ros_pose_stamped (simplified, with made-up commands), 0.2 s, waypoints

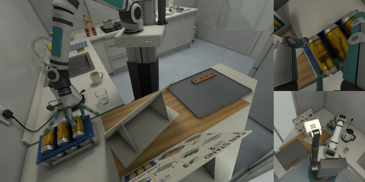R 698 -158 139, 47 26 -84, -59 -62 -52, 99, tips 0 -59 146, 113 -36 129, 32 47 147, -32 47 147, -113 -37 129. Camera 942 301 637, -69 -28 -67, -26 96 -13
pose: {position: {x: 0.6985, y: -0.1585, z: 0.1393}, orientation: {x: -0.883, y: 0.376, z: -0.171, w: 0.222}}
gripper: {position: 0.0988}
thumb: {thumb_x: 0.0000, thumb_y: -0.0586, thumb_z: 0.1464}
index: {index_x: 0.1126, index_y: -0.0365, index_z: 0.1292}
middle: {middle_x: 0.0323, middle_y: 0.0467, middle_z: 0.1465}
ring: {ring_x: -0.0319, ring_y: 0.0469, ring_z: 0.1469}
little: {little_x: -0.1129, little_y: -0.0368, little_z: 0.1291}

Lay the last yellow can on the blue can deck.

pose: {position: {x: 0.6986, y: -0.1582, z: 0.1383}, orientation: {x: -0.883, y: 0.377, z: -0.171, w: 0.222}}
gripper: {position: 0.1036}
thumb: {thumb_x: 0.0000, thumb_y: -0.0611, thumb_z: 0.1463}
index: {index_x: 0.1129, index_y: -0.0365, index_z: 0.1290}
middle: {middle_x: 0.0273, middle_y: 0.0516, middle_z: 0.1465}
ring: {ring_x: -0.0299, ring_y: 0.0529, ring_z: 0.1459}
little: {little_x: -0.1131, little_y: -0.0369, little_z: 0.1288}
